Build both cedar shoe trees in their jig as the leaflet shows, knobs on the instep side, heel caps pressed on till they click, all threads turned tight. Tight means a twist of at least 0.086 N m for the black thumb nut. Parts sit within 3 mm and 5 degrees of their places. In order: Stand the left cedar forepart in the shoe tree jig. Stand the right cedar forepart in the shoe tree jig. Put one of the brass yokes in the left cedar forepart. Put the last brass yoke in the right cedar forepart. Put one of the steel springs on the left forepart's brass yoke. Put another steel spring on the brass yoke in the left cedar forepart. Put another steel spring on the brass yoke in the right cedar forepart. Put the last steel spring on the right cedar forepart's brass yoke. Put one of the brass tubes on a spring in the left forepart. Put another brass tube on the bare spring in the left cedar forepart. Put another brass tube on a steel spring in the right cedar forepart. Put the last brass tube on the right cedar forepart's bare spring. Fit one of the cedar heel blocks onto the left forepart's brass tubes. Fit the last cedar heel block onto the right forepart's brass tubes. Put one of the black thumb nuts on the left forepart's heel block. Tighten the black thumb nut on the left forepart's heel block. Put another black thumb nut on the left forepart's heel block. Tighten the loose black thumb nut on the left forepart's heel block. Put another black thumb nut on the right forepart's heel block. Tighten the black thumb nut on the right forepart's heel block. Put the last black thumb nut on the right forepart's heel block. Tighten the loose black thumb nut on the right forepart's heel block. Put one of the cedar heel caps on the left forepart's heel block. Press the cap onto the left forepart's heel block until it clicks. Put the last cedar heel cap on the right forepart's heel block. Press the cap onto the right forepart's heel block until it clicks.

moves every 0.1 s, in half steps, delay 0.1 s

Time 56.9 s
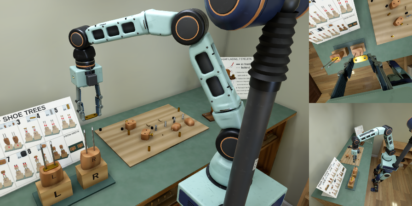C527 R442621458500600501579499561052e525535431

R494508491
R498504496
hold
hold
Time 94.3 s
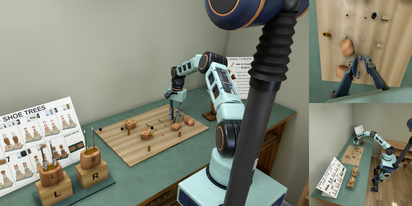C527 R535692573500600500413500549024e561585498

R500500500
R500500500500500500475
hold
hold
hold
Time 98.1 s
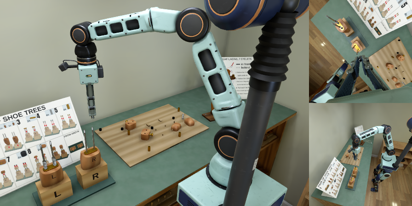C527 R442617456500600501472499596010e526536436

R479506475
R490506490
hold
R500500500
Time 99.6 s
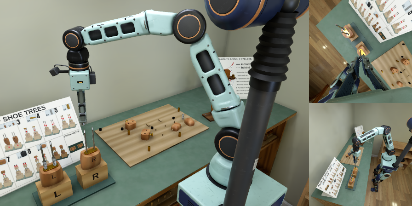C527 R438621451497600499473500596010e526536436

R500510500
R502510501499500504500
R501512498
R501510498500500503500
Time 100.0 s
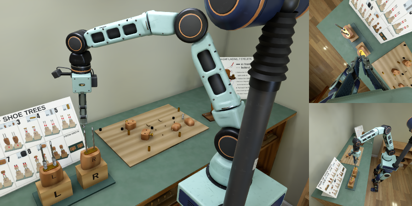C527 R438624451494600498472500596010e527535436

R500512500
R500512500
R500510500
R500510500
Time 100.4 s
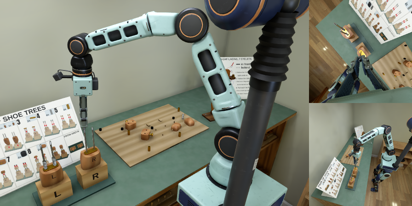C527 R438626451493600499472500596010e527535436

R502512501
R502512501
R502510501
R500510500
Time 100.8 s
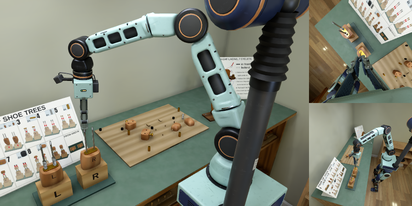C527 R439628451493600499472500596010e527536436

R500512500
R500510500
hold
hold
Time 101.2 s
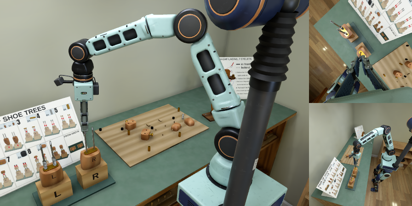C527 R439630451493600499472500596010e527536437

hold
R497508498500500493500
R494518498502500487500
R493534500503500490500
R497546500502500497500
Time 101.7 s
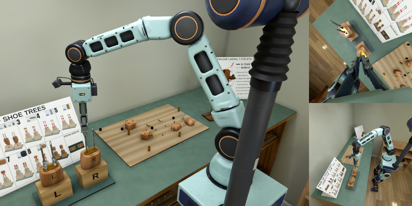C527 R438633451499600499472500596010e521539438

R502554501
R500558500
R500556500
R500550500
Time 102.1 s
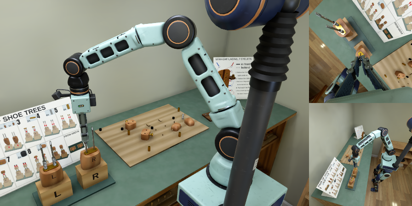C527 R438644451500600500472500596010e519541439

R500536500
R500524500500500500511
hold
R500502500
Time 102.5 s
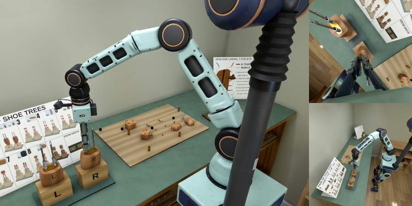C527 R438653451500600500472500596016e516544440

hold
hold
hold
R500488500
R500472500
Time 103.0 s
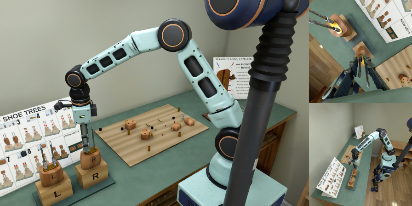C527 R438652451500600500472500596021e516543440

R500446500
R500426500
R500404500
R503398502500500500503
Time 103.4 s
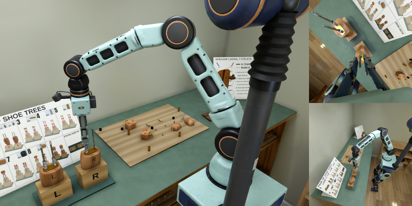C527 R438639451500600500472500596021e521539438

R514414518
R529440536
R550466561498504499500
R569484582498506499500
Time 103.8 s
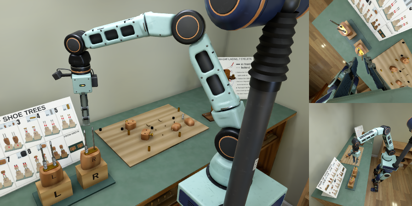C527 R442622457499600500473500596024e528535437

R579502595500508500500
R581510599501510498500
R581516596501512498500
R580522598501514498500
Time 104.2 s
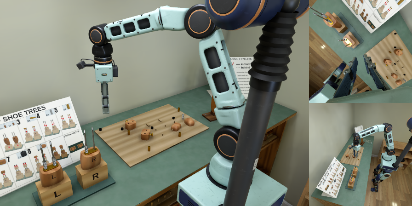C527 R460622477500600500479500598024e538532440

R579528595500516500500
R581532596500518500500
R579534595501518498500
R579538595501518498500
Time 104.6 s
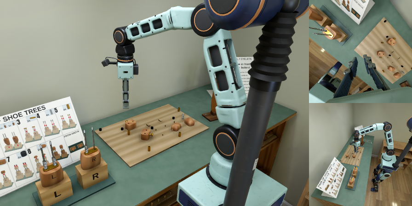C527 R475628496499600500490500600024e542532443

R576540593500516500500
R578542594500516500500
R576544593501518498500e517524552
R576546593503518500500
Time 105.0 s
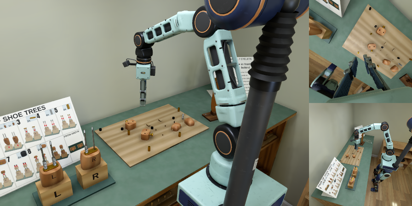C527 R495638519500600499505501600024e545537456

R576548593503516500500
R576550590503516500500
R573552590502518501500
R575552591500518500500
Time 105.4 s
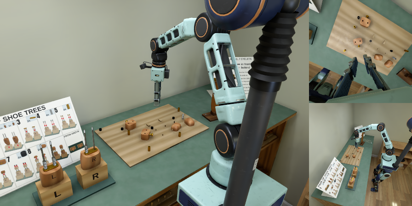C527 R509647537500600500516500599024e548543465

R576554590501516498500
R574556589503516500500
R574556589503514500500
R573556590502512501500
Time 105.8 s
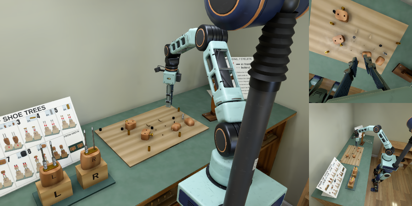C527 R528661559500600499530501595024e553559483

R571560589502510501500
R568562584503508500500
R558558570
R546552556503502500500
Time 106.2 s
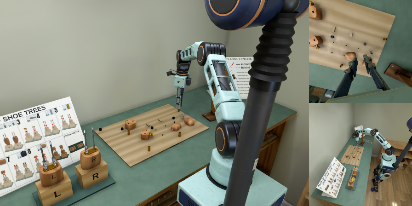C527 R542672575500600499536501593024e557575494

R527540534
R513528517
R502514507
R500504503
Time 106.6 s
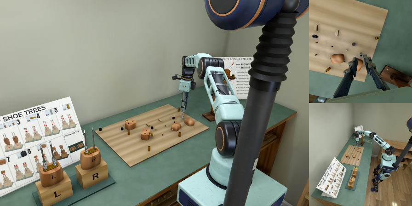C527 R549682584500600499537501593024e560590499

hold
hold
hold
R500508500
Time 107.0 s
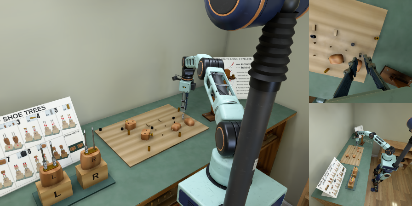C527 R549682584500600500537500593024e559590499

R500520500
R500536500
R500546500
R500540500
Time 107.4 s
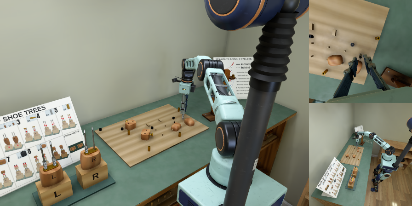C527 R549687584500600500537500593024e559594500

R500526500
hold
R500504500
hold
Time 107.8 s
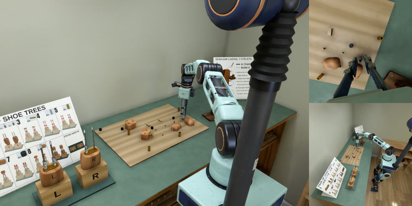C527 R549692584500600500537500593024e559596500

hold
R500500500500500500475
hold
hold
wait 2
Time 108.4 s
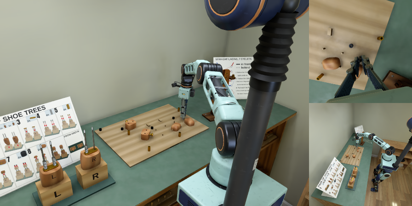C527 R549692584500600500537500593011e559596500

hold
hold
hold
R500488500
R498470499
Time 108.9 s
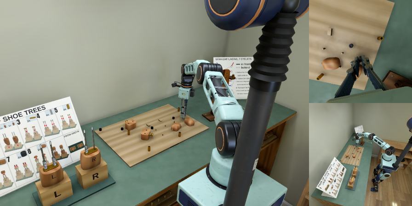C527 R549692584500600500537500593010e559595500

R493448490
R482434477
R459430451500498500500
R440436426498494499500
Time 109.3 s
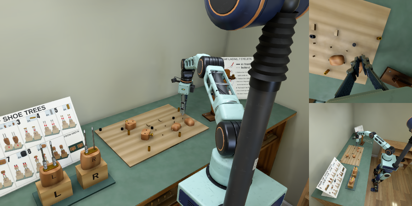C527 R547682582500600501537499593010e559586498

R426442411498490499500
R422448404497490500500
R420452402497486500500
R419454401497484500500
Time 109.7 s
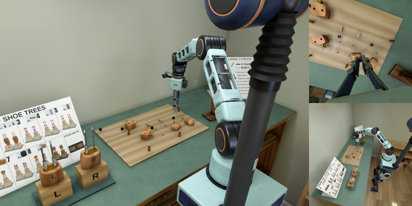C527 R530668561500600501530499595010e552558482

R420454402497482500500
R422454404497482500500
R420454402498482499500
R420454402497480498500
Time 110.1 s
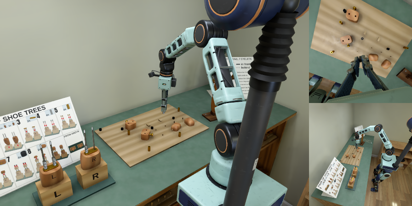C527 R513658539500600501517499599010e547545467

R419454404496480499500
R419454404497482500500
R419454404499482502500
R420454402500482500500
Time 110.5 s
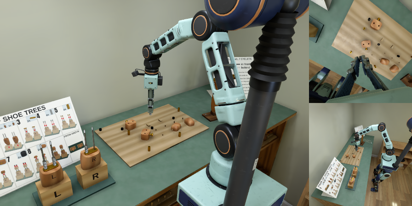C527 R495648518500600501503499600010e544537455

R420454402498482499500
R421454405497482500500
R422454404497480500500
R422454404498482499500
